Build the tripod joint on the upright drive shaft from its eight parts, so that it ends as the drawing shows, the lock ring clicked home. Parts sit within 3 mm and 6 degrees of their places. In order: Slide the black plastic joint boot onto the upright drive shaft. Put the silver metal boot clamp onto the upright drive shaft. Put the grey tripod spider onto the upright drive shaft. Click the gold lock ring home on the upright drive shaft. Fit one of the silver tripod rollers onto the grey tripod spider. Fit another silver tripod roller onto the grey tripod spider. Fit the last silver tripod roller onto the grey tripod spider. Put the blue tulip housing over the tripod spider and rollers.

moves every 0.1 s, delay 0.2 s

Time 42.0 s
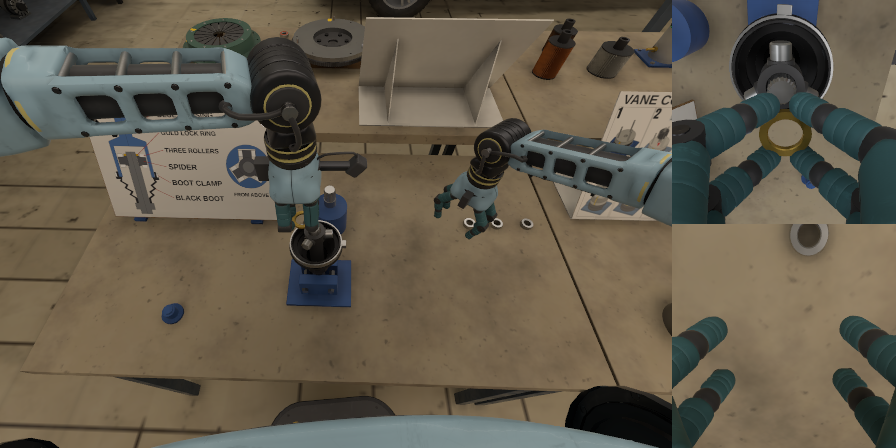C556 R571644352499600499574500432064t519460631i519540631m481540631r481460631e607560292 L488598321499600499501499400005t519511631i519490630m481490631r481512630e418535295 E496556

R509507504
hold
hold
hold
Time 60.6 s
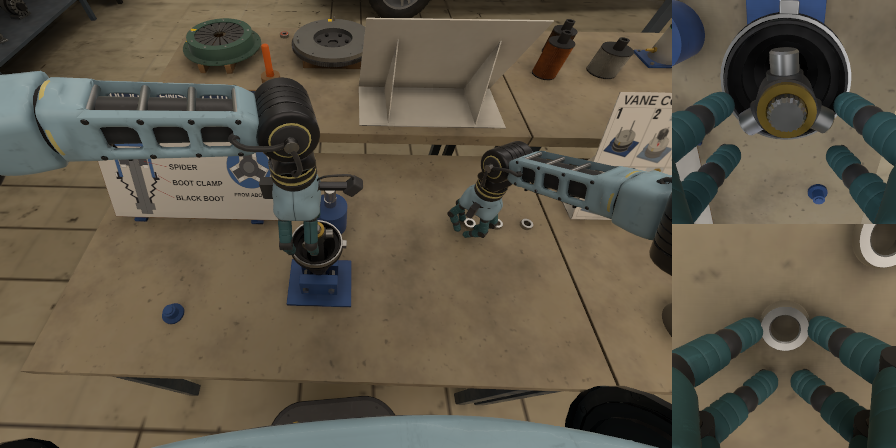C556 R582659358500600500572500431024t518480631i519521631m481512630r481488629e602567294 L488608321500600500500500400057t519537631i519463631m481464631r481536631e417540295 E496556

R467465483487510514500 L499493498
R459464479483512520500 L498487498
R454464476480515525500 L495478494
R453464475479516529500 L491470489
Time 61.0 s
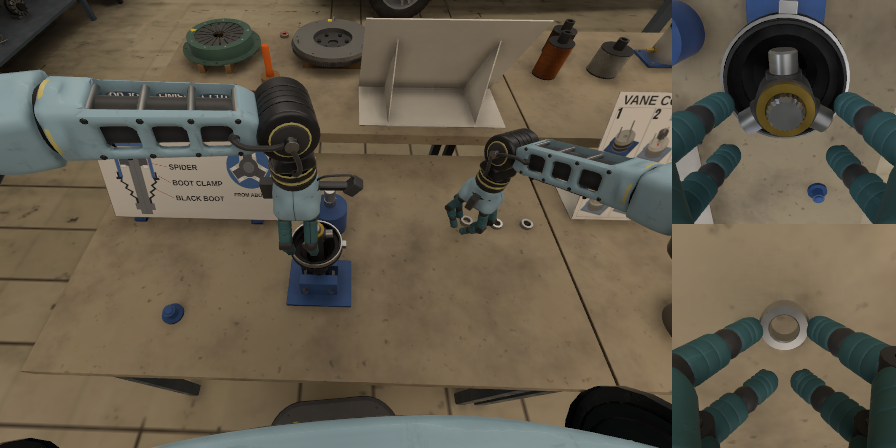C556 R577652355493600494569501427024t518480631i519521631m481512630r481488629e604564293 L488608321500600500500500400057t519537631i519463631m481464631r481536631e417539295 E496556

R452463474480517531500 L483464479
R452463474482517532500 L478464473
R452463473484517533500 L477471473
R452464473485517534500 L482480479
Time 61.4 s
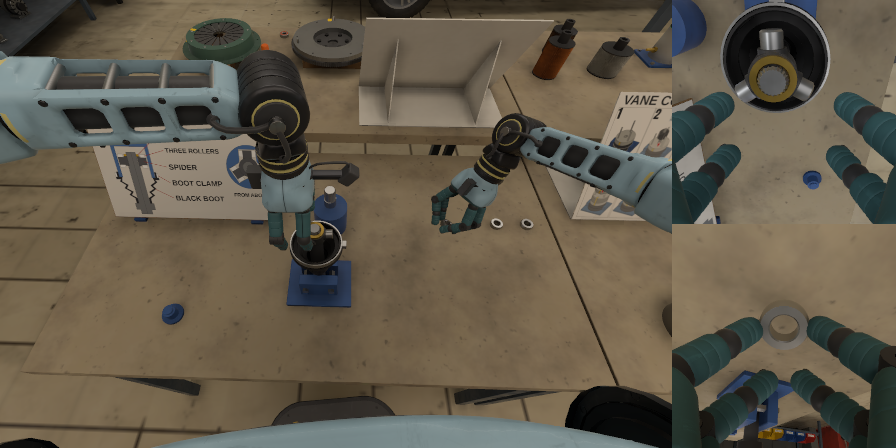C556 R559638345458587475552501414024t518480631i519521631m481512630r481488629e606564291 L485598318500600500500500400057t519537631i519463631m481464631r481536631e413535292 E496556

R453465473487517535500 L489489488
R453466473488517535500
R453466473490517536500
R453466473492517535500e511512477
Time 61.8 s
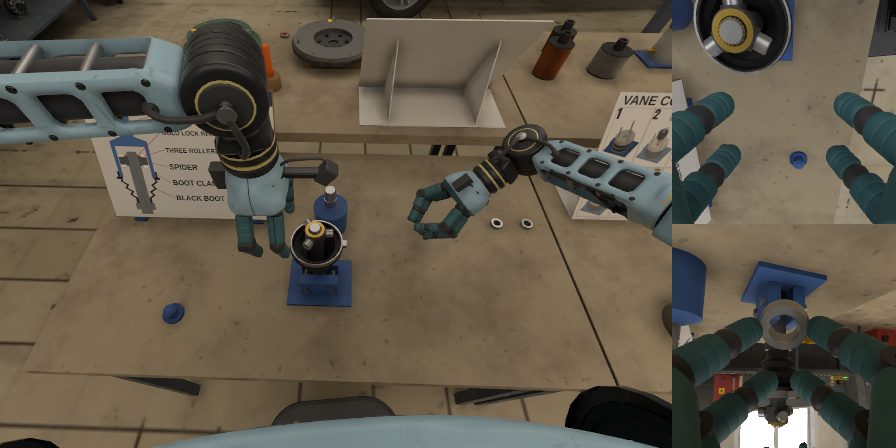C556 R543627337427563473535501406024t518480631i519521631m481512630r481488629e612567284 L479590311501600501500501400057t519537631i519463631m481464631r481536631e406532288 E496556

R454466473494516533500e508512479
R457469475496514528500 L499500498
R466475480498510521500
R476483486499507514500
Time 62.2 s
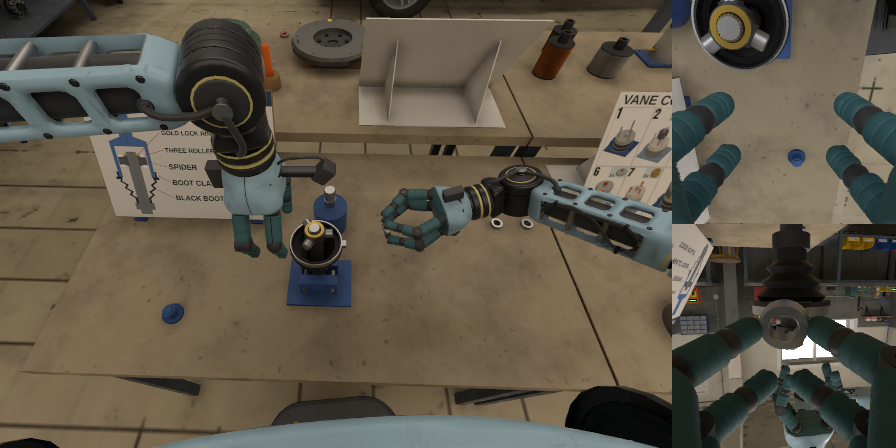C556 R526614328404525485516501401024t518480631i519521631m481512630r481488629e616570276 L479589311500600500500500400057t519537631i519463631m481464631r481536631e405532287 E496556

R486491492
hold
hold
hold
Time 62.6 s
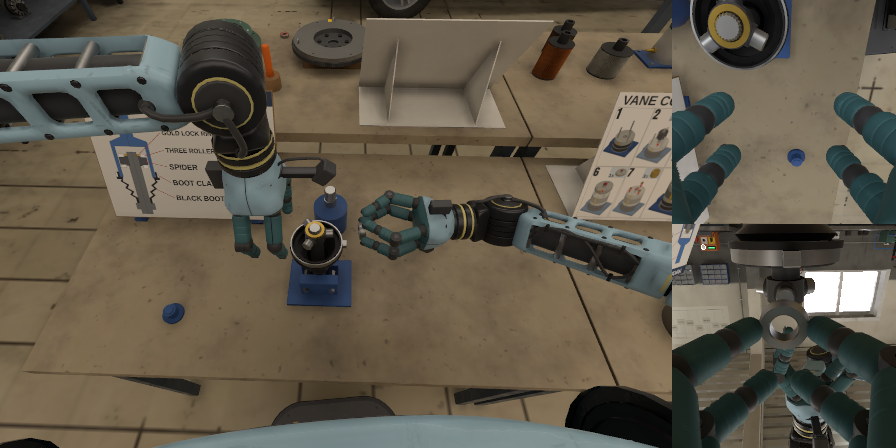C556 R515605322400501497503500400024t518480631i519521631m481512630r481488629e617574272 L479590311500600500500500400057t519537631i519463631m481464631r481536631e406532288 E496556

hold
hold
hold
R500500499
L499499498
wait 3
R496500498500500501500
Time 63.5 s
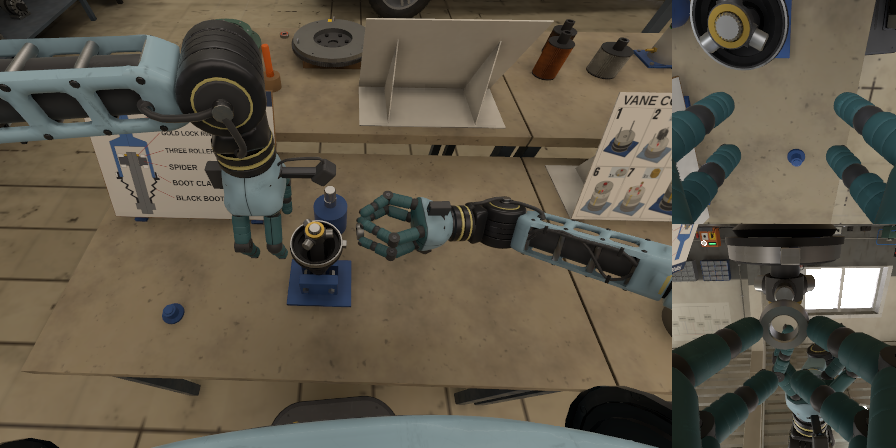C556 R514605322400500497503500400024t518480631i519521631m481512630r481488629e617574272 L479590310500600500500500400057t519537631i519463631m481464631r481536631e405532288 E496556

R492501498500501501500
R485502498500502502500t500506498i500493498
R481503498500503502500
R479502498
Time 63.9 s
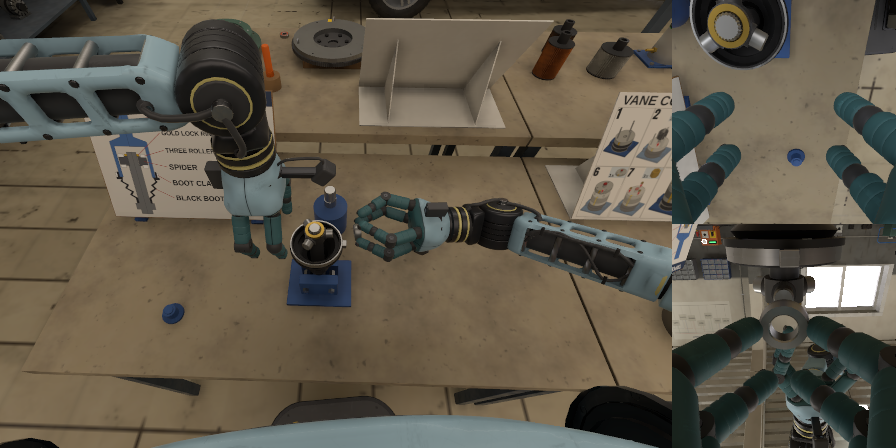C556 R513605322400499498502500400024t518480631i519521631m481512630r481488629e616575272 L479589310500600500500500400057t519537631i519463631m481464631r481536631e405532288 E496556

R481501498500502501500
R484500498
R487500498
R489499499
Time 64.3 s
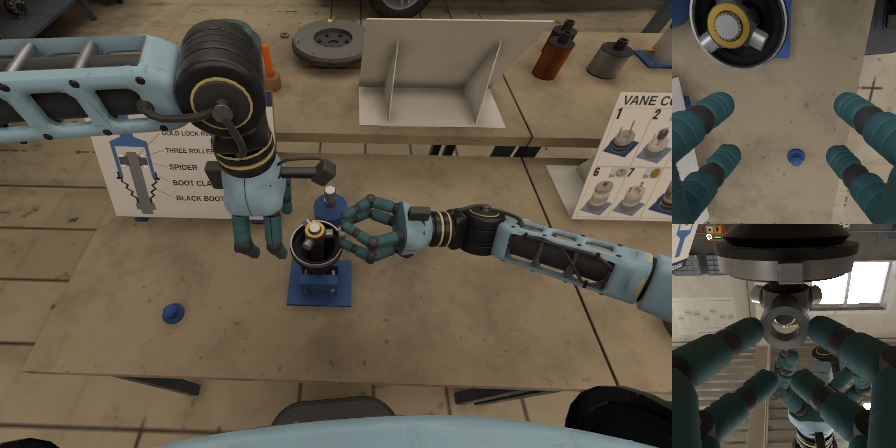C556 R507606322400497500500500400024t518481631i519521631m481512630r481488629e614579274 L479590310500600500500500400057t519537631i519463631m481464631r481536631e406532288 E496556

R491499499
R493499499
R495500499
R497500498
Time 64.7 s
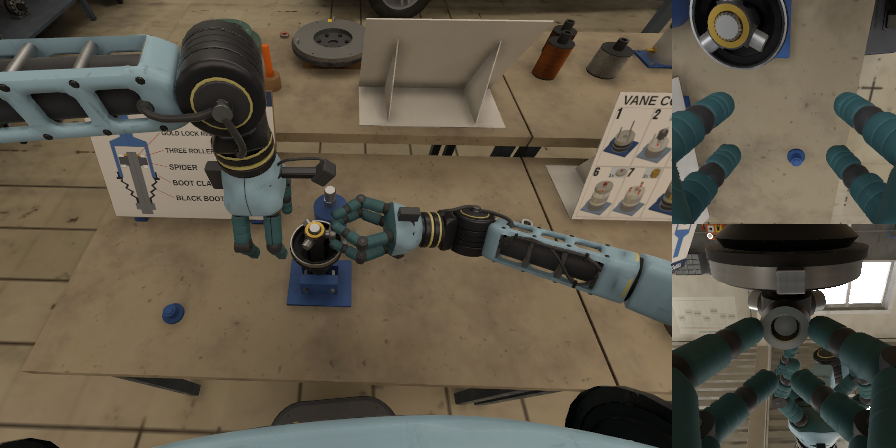C556 R502606322400497500500500400024t518481631i519521631m481512630r481488629e612580275 L479590310500600500500500400057t519537631i519463631m481464631r481536631e405532288 E496556

hold
hold
hold
Rt500504499i500494499
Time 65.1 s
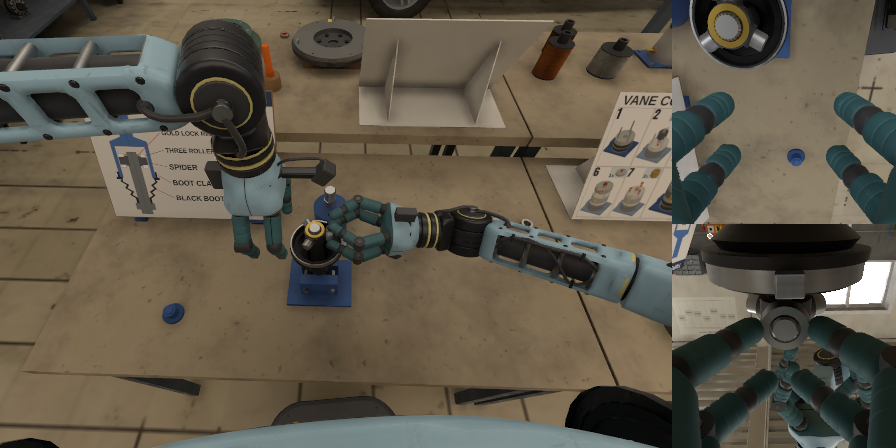C556 R501606321400497500500500400024t518481631i519521631m481512630r481488629e611581275 L479590310500600500500500400057t519537631i519463631m481464631r481536631e405532288 E496556

Rt500501500i500498500
Rt500499500i500501500m500501500r500499500
Rt500497500i500503500m500504500r500496500
Rt500495499i500505499m500506500r500494500
Rt500488500i500511499m500515501r500485501
Rt500491500i500506499m500514501r500486501
Rt500495500m500512501r500488501
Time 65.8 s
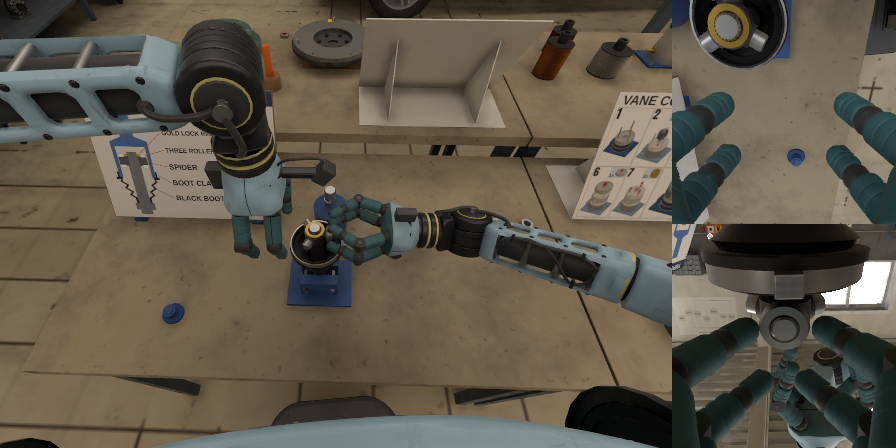C556 R501606321400497500500500400032t518477631i519525631m481516630r481484629e611581275 L479590310500600500500500400057t519537631i519463631m481464631r481536631e405532288 E496556

hold
hold
hold
R500499499
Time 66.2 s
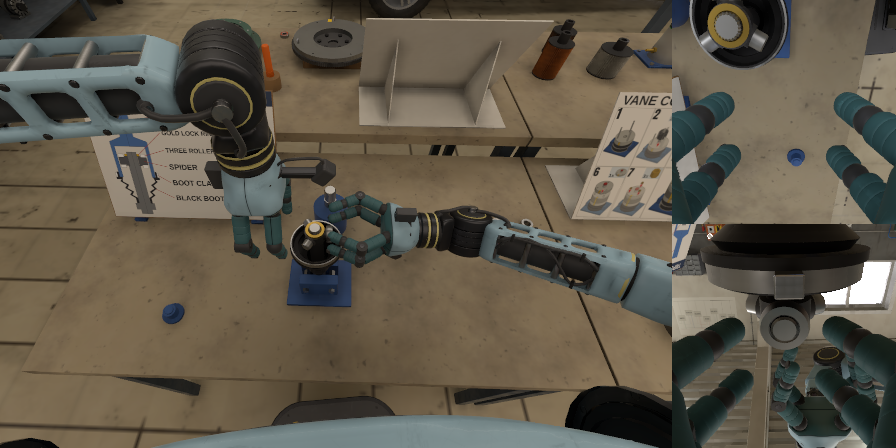C556 R501606321400497500500500400044t518470631i519530631m481529631r481471631e611581275 L479590310500600500500500400057t519537631i519463631m481464631r481536631e405532288 E496556

R503499499
R509499500
R516499500500499498500
R522499500500497492500
R525498500500495484500
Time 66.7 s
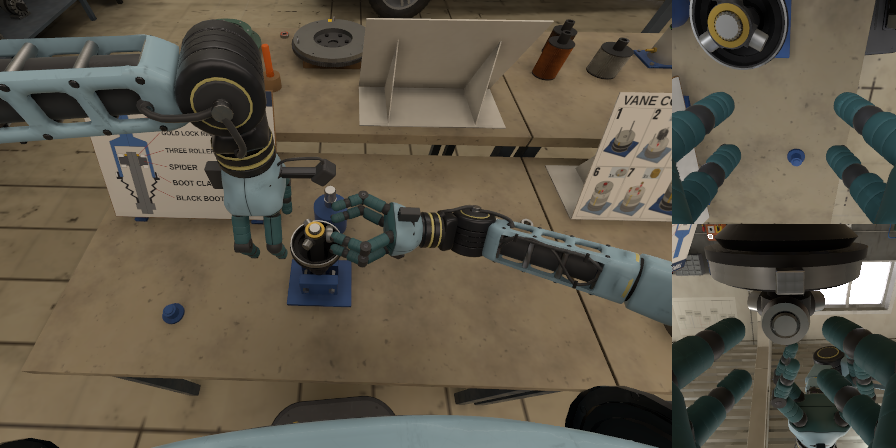C556 R503606321400497500500500400044t518470631i519530631m481529631r481471631e612580275 L479590310500600500500500400057t519537631i519463631m481464631r481536631e406532288 E496556

R522497500501493476500
R519496501502491469500
R516496502503490464500
R514496502504490462500
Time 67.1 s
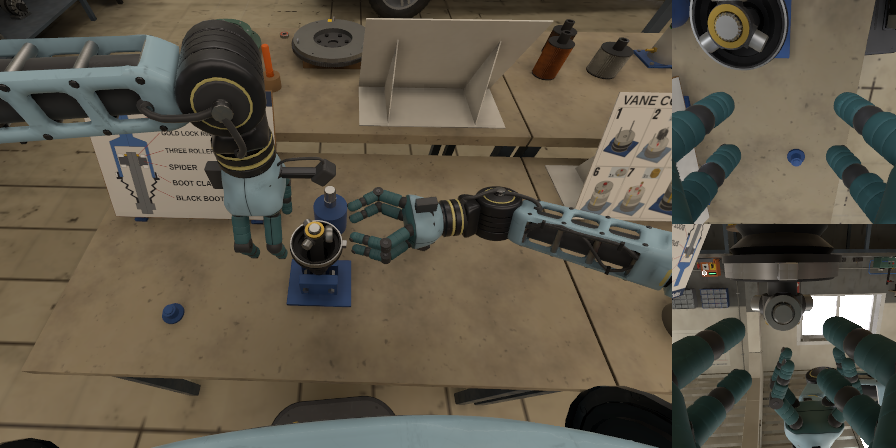C556 R511606322402517494506500400044t518470631i519530631m481529631r481471631e616572275 L479590310500600500500500400057t519537631i519463631m481464631r481536631e405532288 E496556

R513496502506490461500
R513497502507490461500
R512497502508489461500e484471528
R512497502510490461500
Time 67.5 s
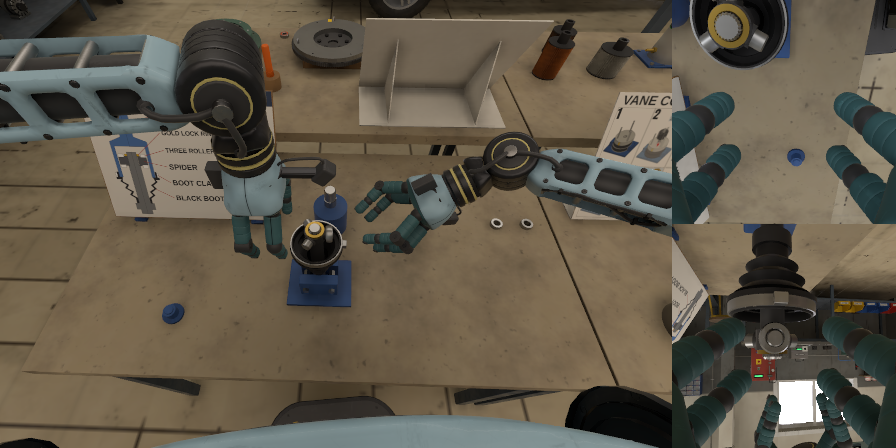C556 R517606322420558485518500402044t518470631i519530631m481529631r481471631e617559279 L479590310500600500500500400057t519537631i519463631m481464631r481536631e405532288 E496556

R512497501511489461500
R512497501512490461500
R512497501513490463500
R511498500513491466500
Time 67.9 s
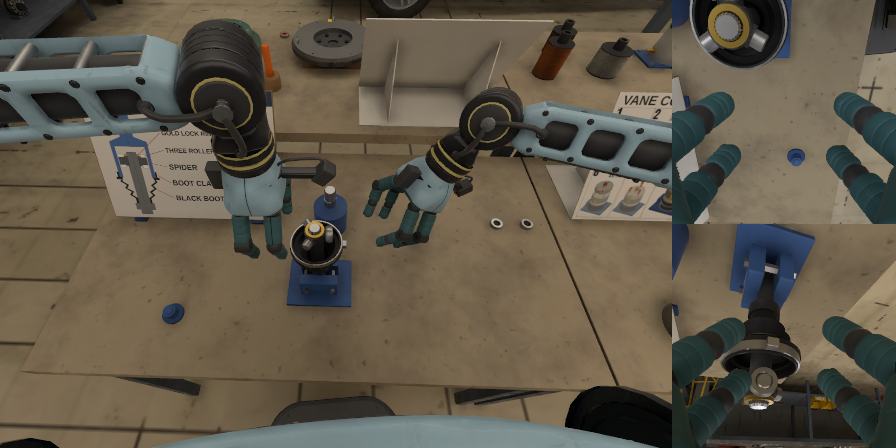C556 R522606323456589486531500405044t518470631i519530631m481529631r481471631e612550288 L479590310500600500500500400057t519537631i519463631m481464631r481536631e406532288 E496556

R510498500511492473500
R508499499508494480500
hold
R502499499502498495500
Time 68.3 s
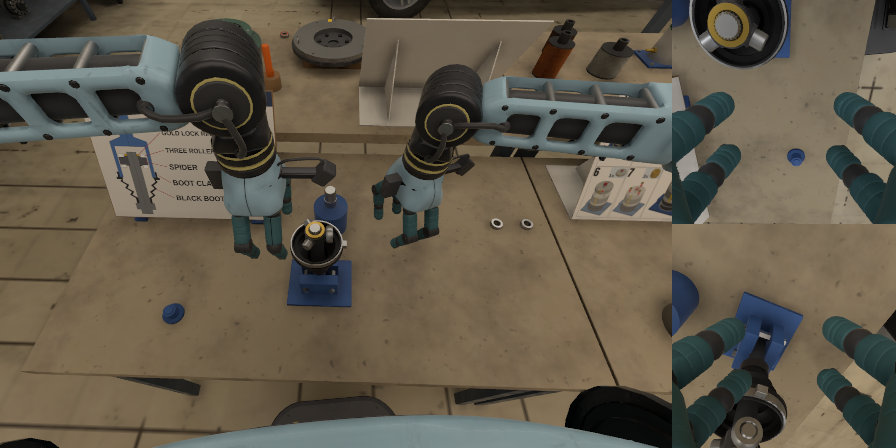C556 R528606324493600497540500409044t518470631i519530631m481529631r481471631e603543296 L479590310500600500500500400057t519537631i519463631m481464631r481536631e406532288 E496556

R500499499501499498500
hold
hold
B501499500
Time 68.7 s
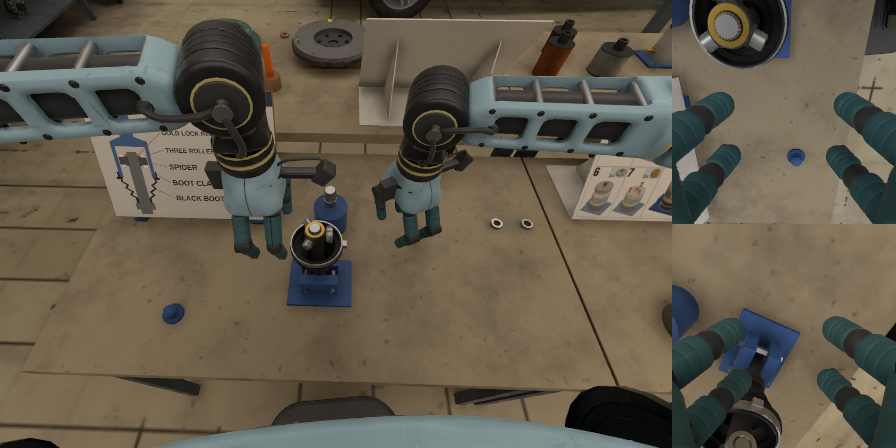C556 R528606324500600500543500410044t518470631i519530631m481529631r481471631e600541298 L479590310500600500500500400057t519537631i519463631m481464631r481536631e406532288 E496556

B508496499
B520489498
B530483497
B534481496
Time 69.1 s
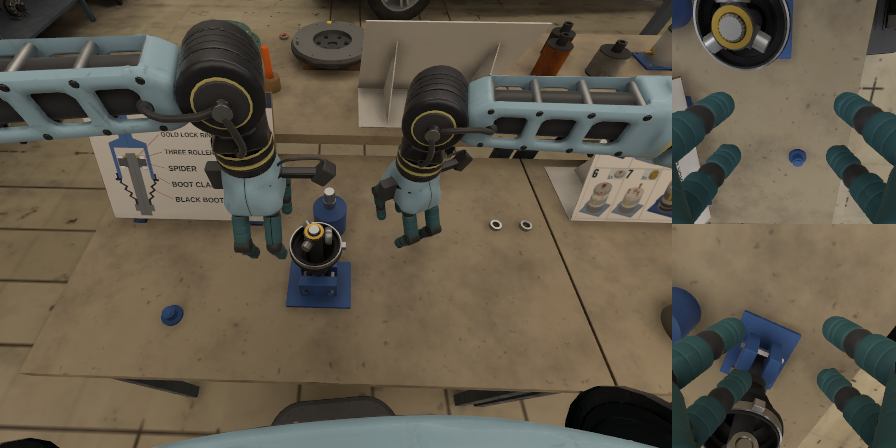C556 R529606324500600501543500410044t518470631i519530631m481529631r481471631e600542299 L479589311500600500500500400057t519537631i519463631m481464631r481536631e406532288 E496556

B531483496
B520488498
hold
hold
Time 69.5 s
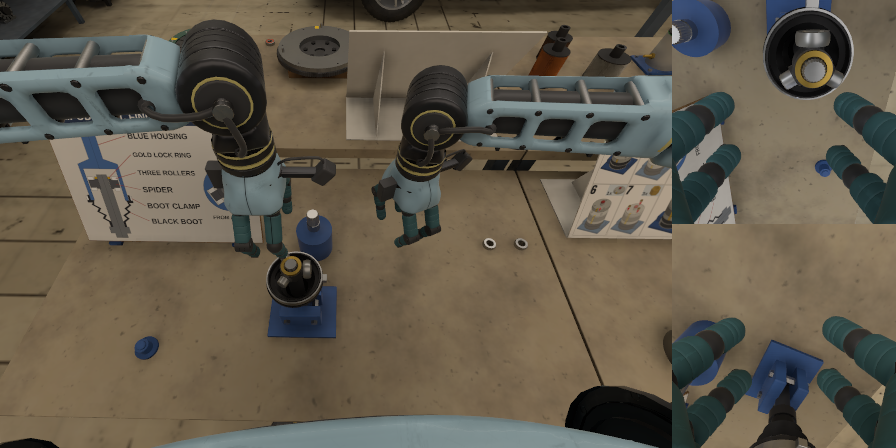C556 R528607323500600499543499410044t518470631i519530631m481529631r481471631e598541295 L478590310500600499500499400057t519537631i519463631m481464631r481536631e404532284 E496556

hold
hold
hold
hold
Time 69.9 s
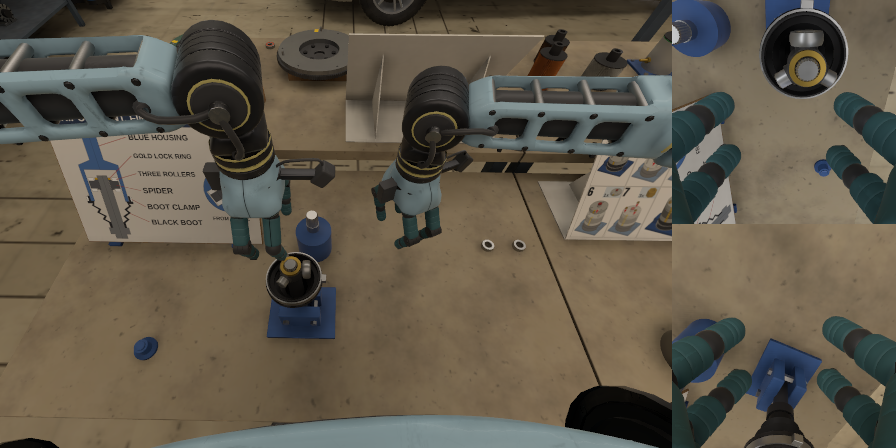C556 R528605324500600501543501410044t518470631i519530631m481529631r481471631e601541300 L479589310500600501500501400057t519537631i519463631m481464631r481536631e406532289 E496556

hold
hold
hold
hold
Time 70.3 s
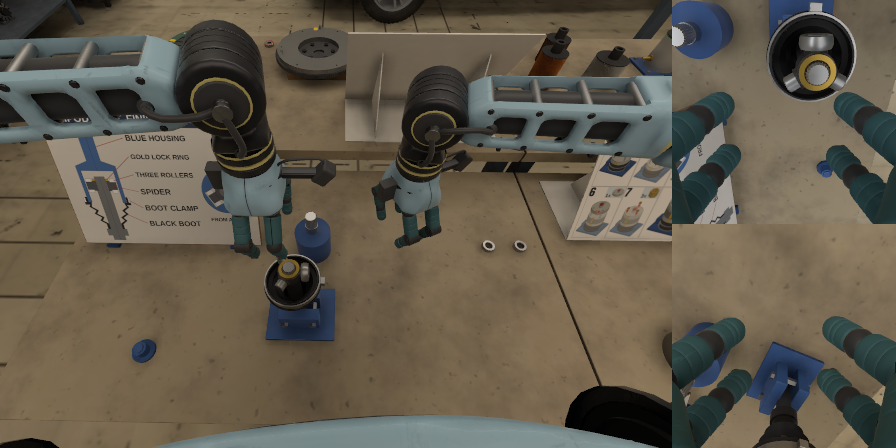C556 R528606323500600500543500410044t518470631i519530631m481529631r481471631e600541298 L479590310500600500500500400057t519537631i519463631m481464631r481536631e405532287 E496556

hold
hold
R507504501500501500500 L501501497500495500500t500503500i500497500m500496500r500504500
R516509503 L503501494500490500500t500515500i500485500m500484500r500516500
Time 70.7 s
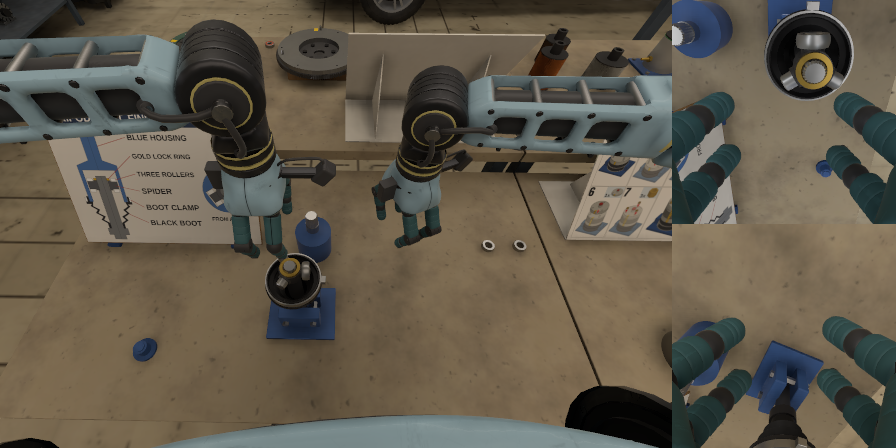C556 R528606324500600500543500410044t518470631i519530631m481529631r481471631e600541299 L479590310500600500500500400057t519537631i519463631m481464631r481536631e406532288 E496556

R531518506500503500500 L505503491500481500500t500515500i500485500
R543525510500505500500 L508504489500473500500
R553531513500508500500 L509506488500467500500
R558534514500509500500 L509507488500464500500
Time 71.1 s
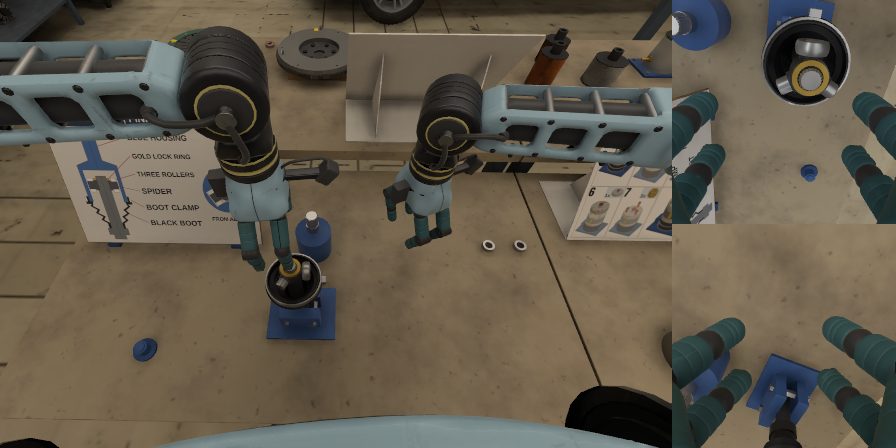C556 R533609325500600500541500409044t518470631i519530631m481529631r481471631e604543296 L480590309500600500511500401078t519548632i519454631m481453632r481546631e406531288 E496556

R559535514501510500500 L508508488500463500500
R560535514501510499500 L507508487500463500500e506494502
R560534514501509499500 L507508487500463499500
R559535514500509499500 L507508488500463499500
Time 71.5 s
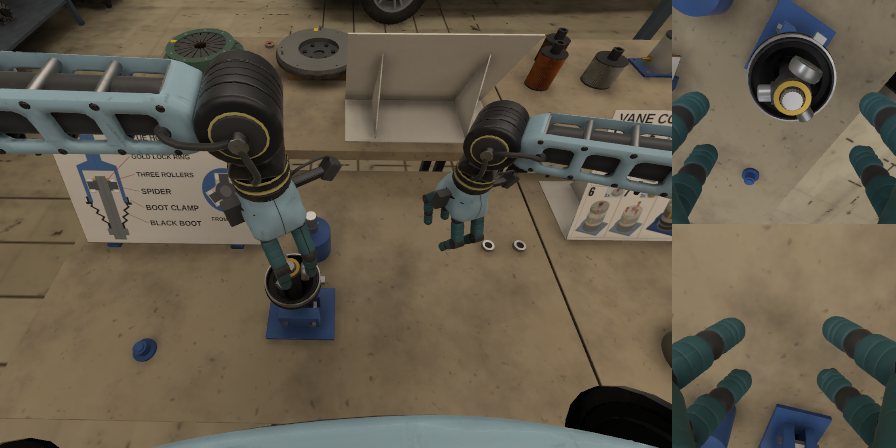C556 R555622331499600500530500405044t518470631i519530631m481529631r481471631e613548287 L483593305500600500556500417087t519552631i519449631m481448631r481552631e408531289 E496556

R559535515500509499500e507506489 L508508488500462500500
R559535516501510499500 L507509488500462500500
R560535515501510499500 L508510487500464500500
R559534514501510499500 L507511487500466500500
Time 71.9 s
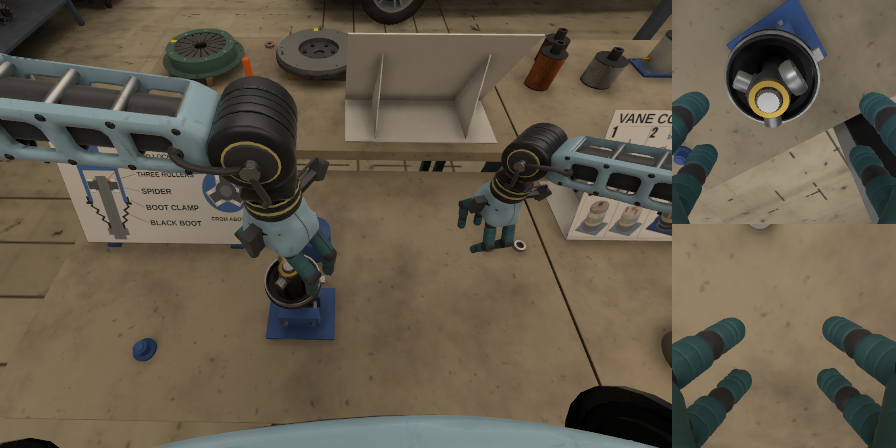C556 R573633336499600499521499402044t518470631i519530631m481529631r481471631e618552280 L485596301500600500584500445087t519552631i519449631m481448631r481552631e410529290 E496556

R557533514501509499500 L506509489500473500500
R553530514501508499500 L504507492500481499500
R542524511 L502504495500489499500
R529517508502503499500 L500502497
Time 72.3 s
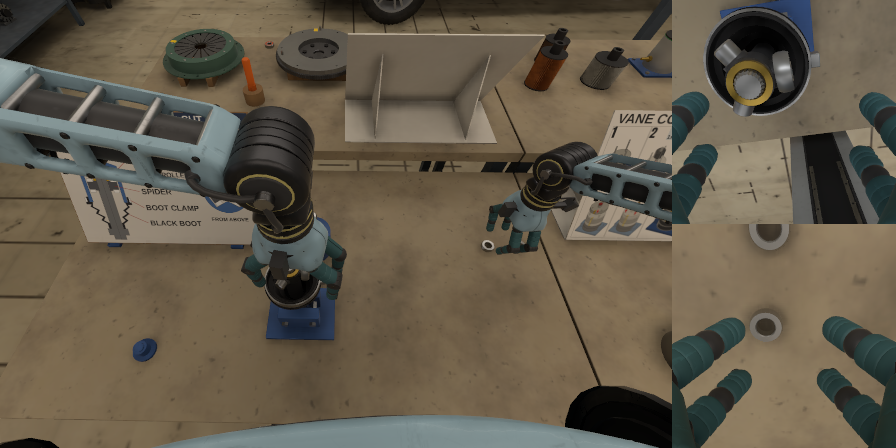C556 R595646342499600499509499400044t518470631i519530631m481529631r481471631e618555279 L488600297499600500599501484087t519552631i519449631m481448631r481552631e414529292 E496556

R515509504
hold
hold
hold
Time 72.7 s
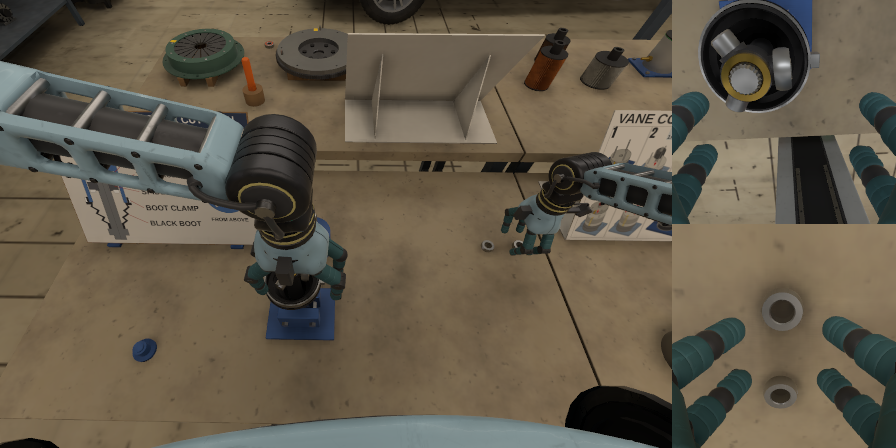C556 R607654345500600499504499400044t518470631i519530631m481529631r481471631e617558280 L489601296500600500600500494087t519552631i519449631m481448631r481552631e414529292 E496556

R499499500500501500500
hold
hold
R499504499
R499509499t500503500i500495500m500495500r500505500
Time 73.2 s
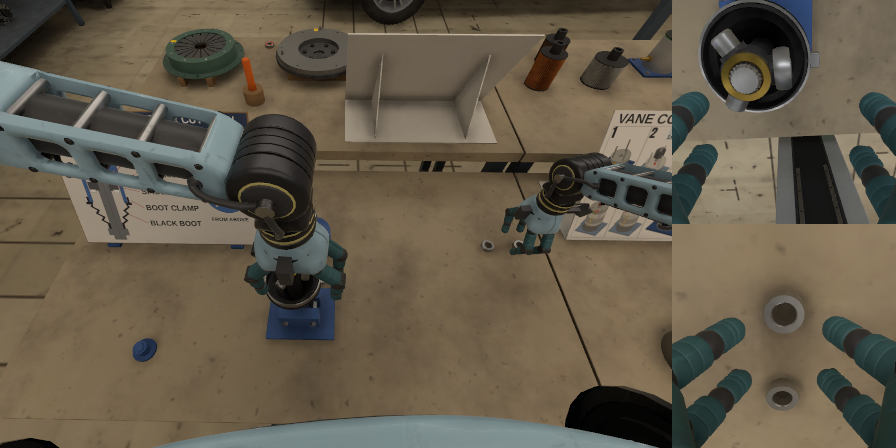C556 R607654345500600500503500400044t518470631i519530631m481529631r481471631e617558281 L489601296500600500600500493087t519552631i519449631m481448631r481552631e414529292 E496556

R499514499i500497500m500498500r500502500
R498516499i500495500m500495500r500505500
R499513499t500500501i500500501m500500501r500500501
R499508498t500501500 L499500499
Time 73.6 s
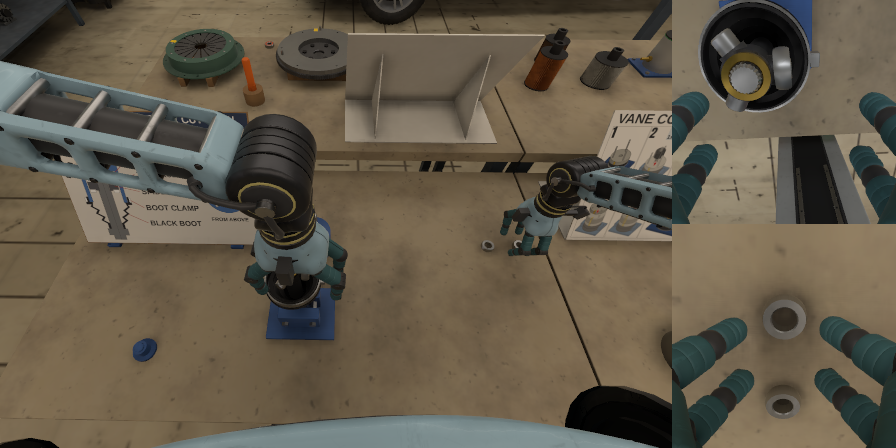C556 R607657345500600500503500400040t518472631i519528631m481527631r481473631e616560282 L489601296500600500600500493087t519552631i519449631m481448631r481552631e414529292 E496556

Ri500501500m500501500
Rm500501500r500499500
Rr500499500
hold
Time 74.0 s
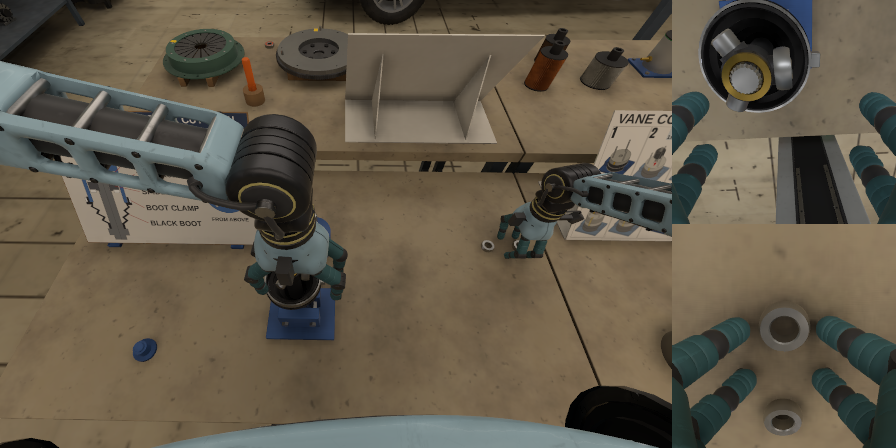C556 R607660345500600500503500400038t518473631i519527631m481526631r481474631e615561283 L489601296500600500600500493087t519552631i519449631m481448631r481552631e414529292 E496556

R499501499m500502500
Rt500505500i500495500m500495500r500505500
Rt500511500i500489500m500488500r500512500
Rt500511500
Rt500501500i500498500m500498500r500503500
Rt500502498i500495498m500498498r500503498
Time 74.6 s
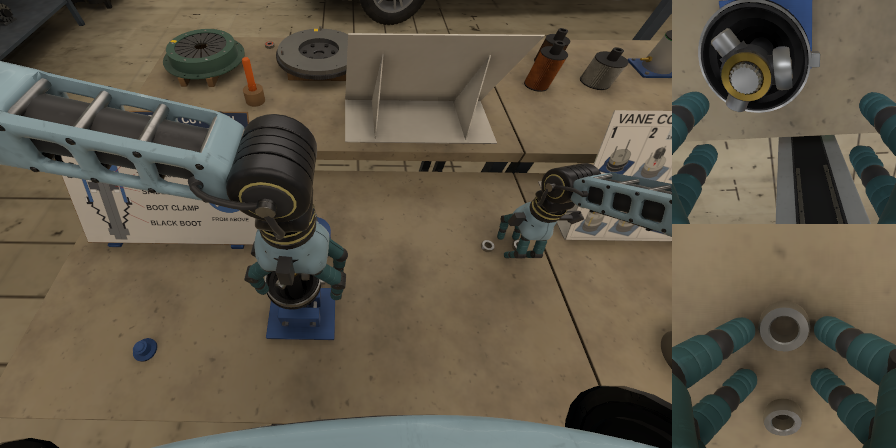C556 R607660346500600500503500400030t518478631i519523631m481523631r481476631e615561283 L489601297500600500600500493087t519552631i519449631m481448631r481552631e414529292 E496556

hold
Rt500506499i500491498m500495498r500505498
L499503499
L499508499
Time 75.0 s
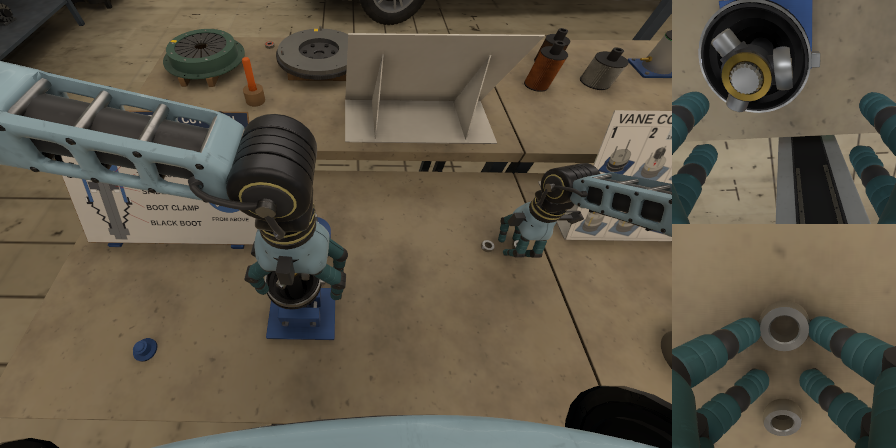C556 R607660346500600500503500400026t518479630i519522631m481517630r481483630e615561283 L489601297500600500600500493087t519552631i519449631m481448631r481552631e414529292 E496556

L499515499
L499519498
L500519496
L501516494
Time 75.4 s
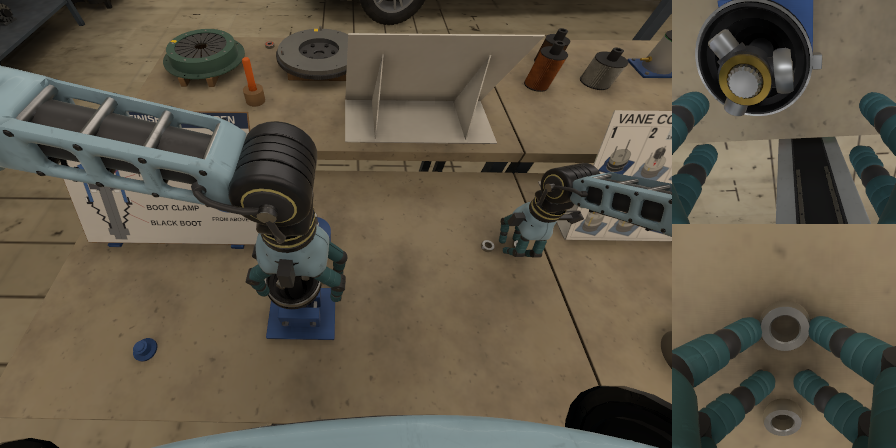C556 R607660346500600500503500400025t518480631i519522631m481514629r481486629e615561283 L489603297500600500600500493087t519552631i519449631m481448631r481552631e415530293 E496556

L504510491
L506505489
R500500499 L509502489e512496503
R499498499e499497502 L512500490e514497504
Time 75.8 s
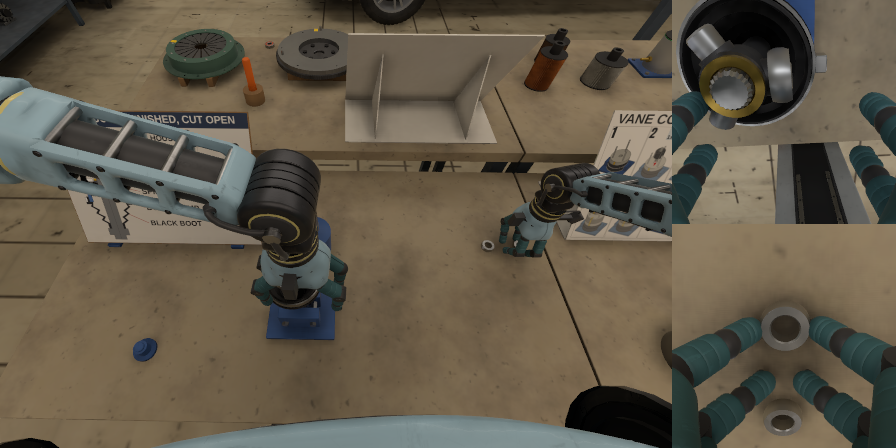C556 R607660346500600500503500400025t518480631i519522631m481514629r481487629e615561283 L489609295500600500600500493087t519552631i519449631m481448631r481552631e416533294 E496556

R498493498 L514500492
R495486497500500501500 L515499495
R484478493500499504500t500504499i500494499m500501501r500498501 L514500498
R472473488500499509500i500495499m500500501r500499501 L514499500
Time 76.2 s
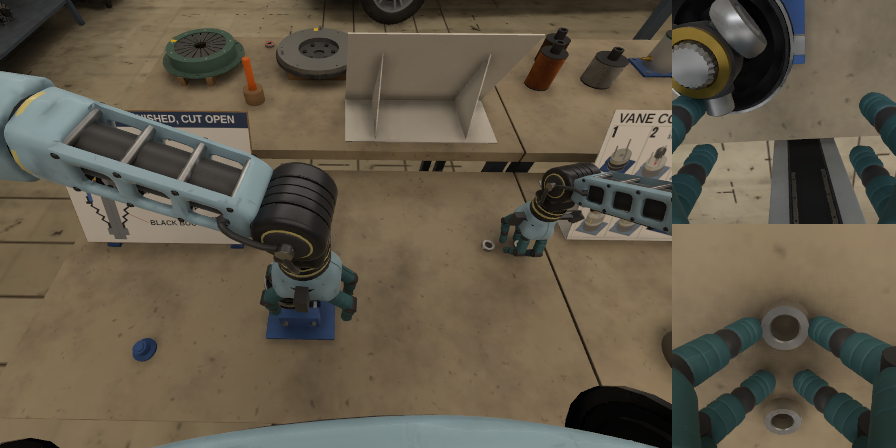C556 R607659345500600500503500400025t518480631i519521631m481514629r481487629e615560283 L493610292500600500600500493088t519552631i519447631m481448631r481552631e420532295 E496556

R457469483499499516500t500502500i500498500r500500501 L513499503
R446468479499499523500i500498500m500498500r500501500 L512500506i500501501
R449472480499498523500t500499501i500501501m500501501r500499501 L509500506
R467483487t500502499i500496499m500496499r500504499 L505500504i500501501
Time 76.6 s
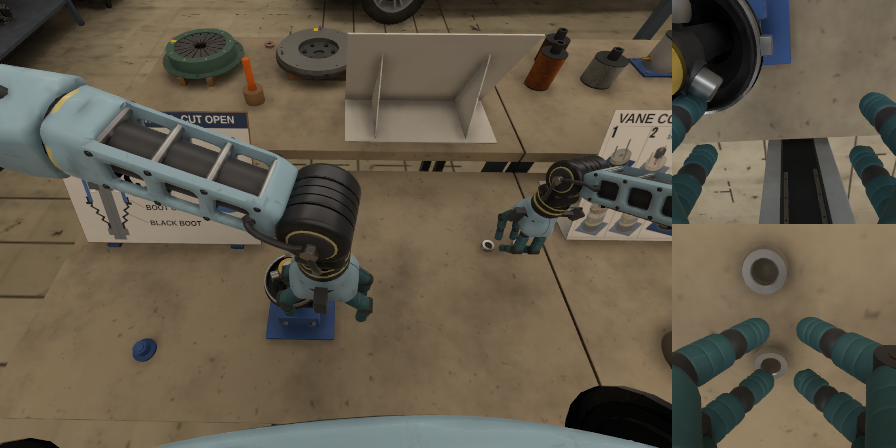C556 R599651342491600500504501400014t518484630i519515630m481514630r481486630e619556278 L499610292500600500600500493088t519552631i519447631m481448631r481552631e426532297 E496556

R485492494499499508500t500499501i500501501m500502501r500498501
R495497498499500503500t500503499i500496499m500497499r500503499
Rt500503499i500496499m500497499r500503499
Rt501500500i500501500m500501500r500499500 Li500500499
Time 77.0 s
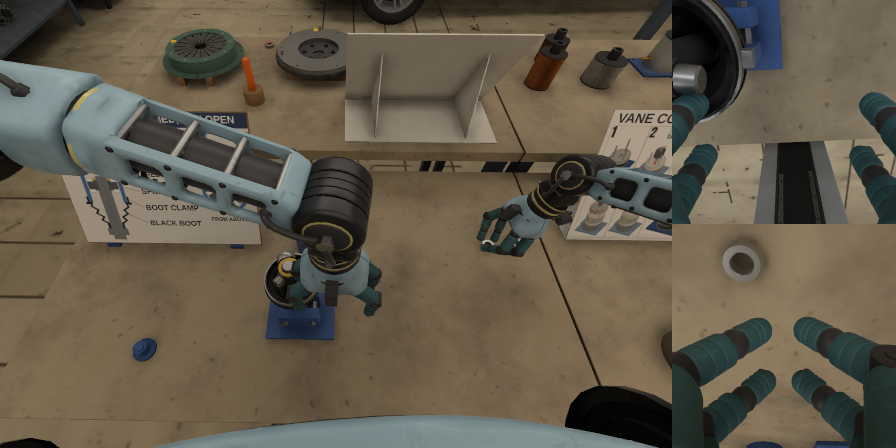C556 R585644337472596499505501400011t518486630i519513630m481512630r481487630e621555273 L501610294500600500600500493087t519552631i519448632m481448631r481552631e428533298 E496556

Rt500501500i500498500m500498500r500502500
R502500500500500499500t500498501i500502501m500502501r500499501 L500500499
R506500502500500497500t500491501i500509501m500509501r500491501 L501499501
R517505506501500493500t500485501i500517501m500517501r500484501 L502499502i500499500
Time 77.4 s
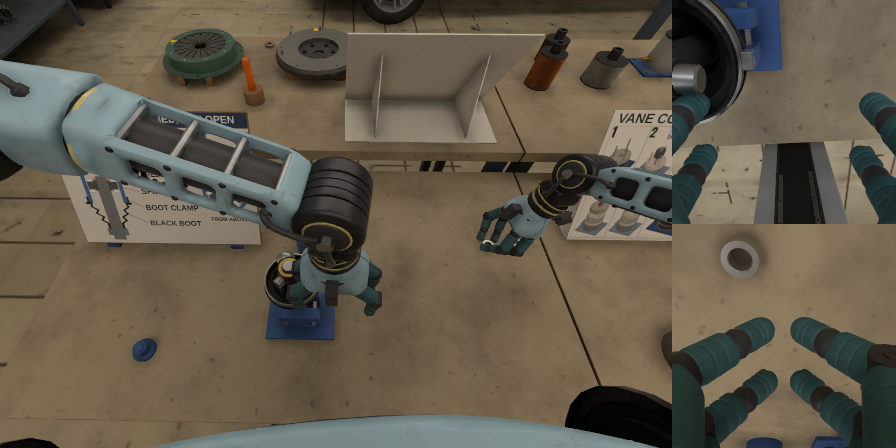C556 R585644337471596499505500400009t519487630i519512630m481512630r481488630e621555273 L501610294500600500600500493087t519552631i519449631m481448631r481552631e428533298 E496556

R528510510501501488500t500485501i500517501m500517501r500483501 L502499503
R539516513501501484500 L502500503
R543519515501501482500
R539518514501501483500 L499498500
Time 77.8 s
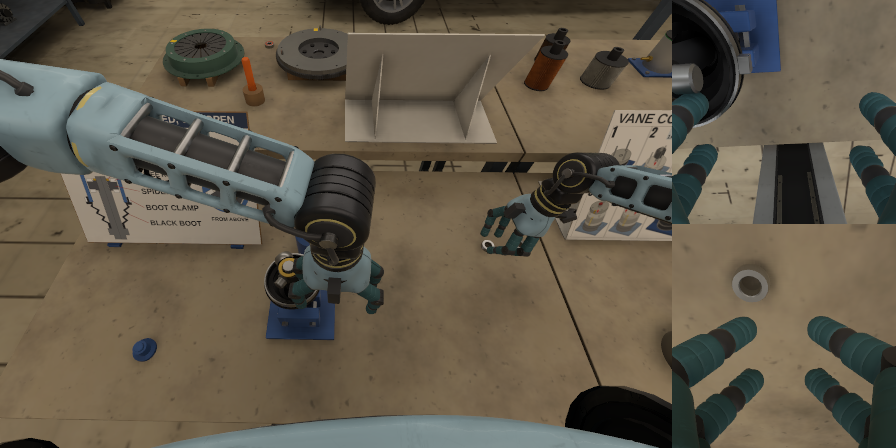C556 R591646339478597499505500400034t519474631i519524631m481524631r481476631e621556275 L502610295500600500600500493088t519552631i519448631m481448631r481552631e428533298 E496556

R530514511501501486500 L498494499
R518508506 L497486498
R509503502 L496478498
L492467502
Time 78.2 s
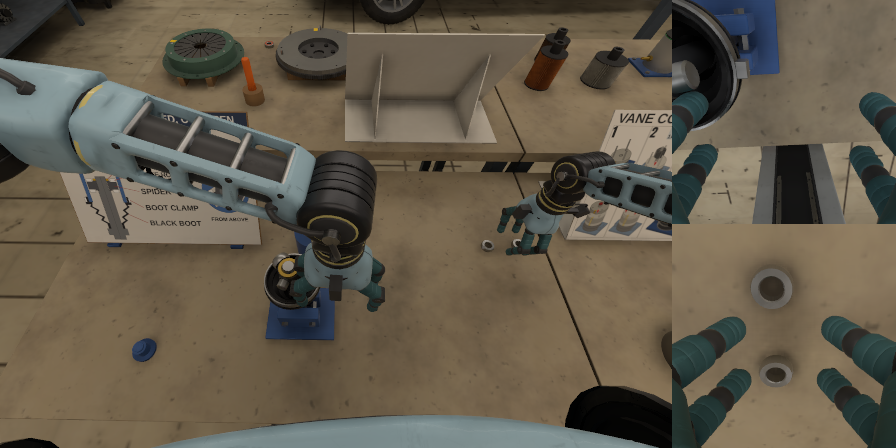C556 R605652344496600500504500400043t519470632i519530631m481530631r481470631e617558279 L502609295500600500600500493088t519552631i519448631m481448631r481552631e428533298 E496556

L487458508
R499499499500500499500 L480452515
L475450519
L476456518
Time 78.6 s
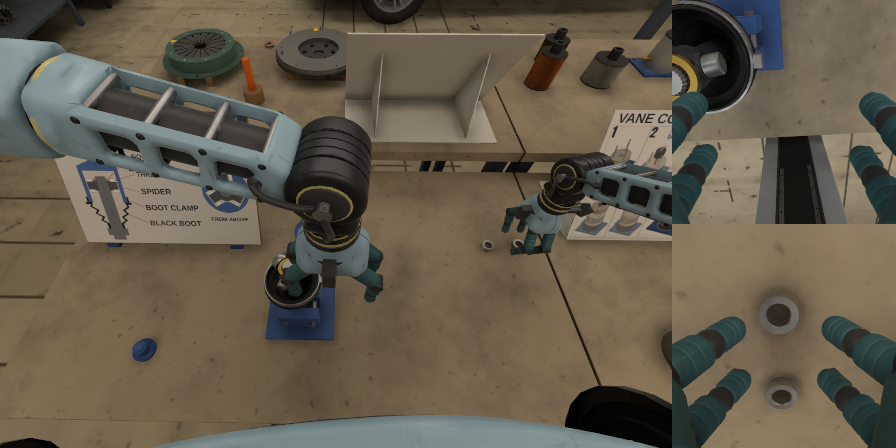C556 R607653345499600500504500400043t519470632i519530631m481530631r481470631e617558280 L501601296500600500600500493088t519552631i519448631m481448631r481552631e424529296 E496556

L481466514
L488479508
L494490504
hold
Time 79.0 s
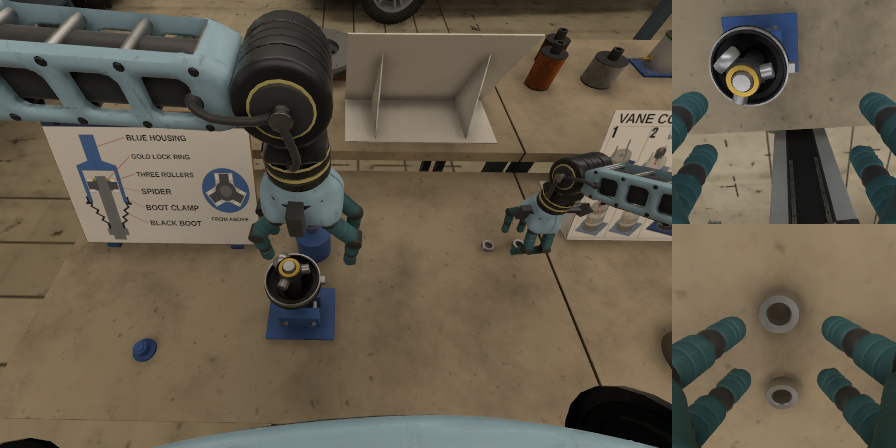C556 R607653345500600500504500400043t519470632i519530631m481530631r481470631e617558280 L493584302501600500600499493088t519552631i519448631m481448631r481552631e416524291 E496556

hold
hold
hold
hold
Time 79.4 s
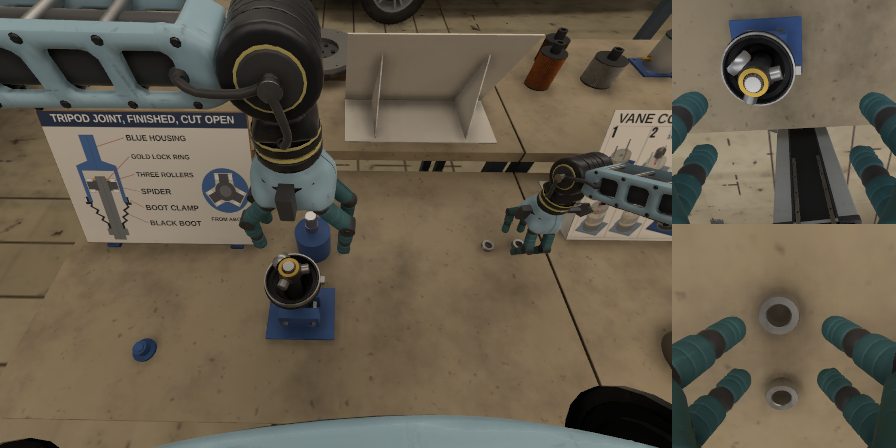C556 R607654345500600500504500400043t519470632i519530631m481530631r481470631e617558280 L491581304500600500600500493088t519552631i519448631m481448631r481552631e415524290 E496556

R499498499
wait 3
R499504500t500502500i500498500m500498500r500502500
R498510501t500505499i500493499m500493499r500507499
R498515501t500502500i500497500m500498500r500503500
R498517501t500504499i500494499m500495499r500505499
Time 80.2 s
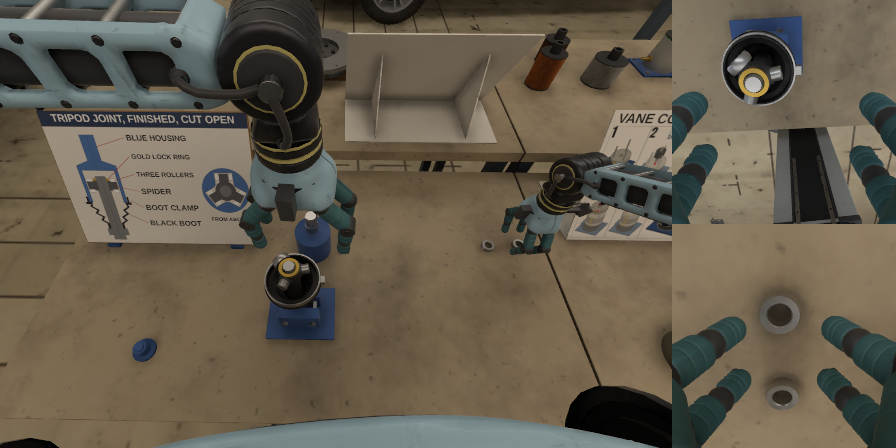C556 R607654345500600500504500400042t519471632i519529631m481529631r481471631e617558280 L491581304500600500600500493088t519552631i519448631m481448631r481552631e416524291 E496556

R499514500t500499500i500501500m500501500r500499500
R499509499
hold
hold
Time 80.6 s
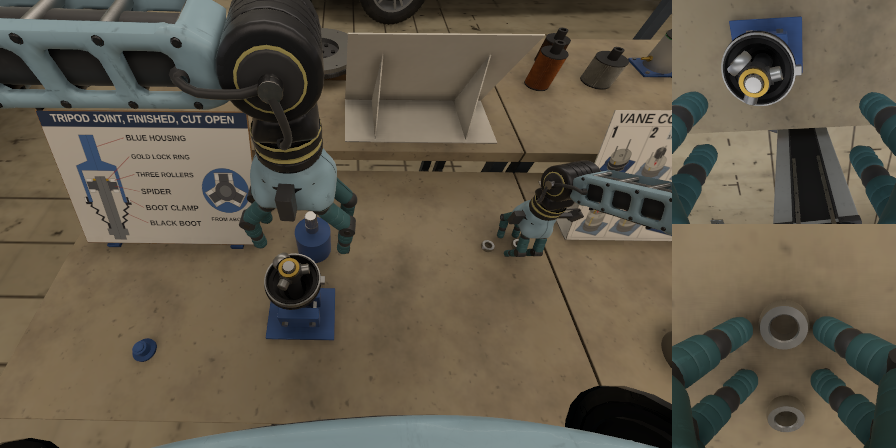C556 R607660346500600500504500400035t519474631i519525631m481525630r481475631e614561283 L491581304500600500600500493088t519552631i519448631m481448631r481552631e416524290 E496556

hold
Ri500502501
Ri500503501m500501501
Rt500505501i500496501m500495501r500505501
Rt500511500i500489500m500489500r500511500
Rt500512500m500488500r500511500
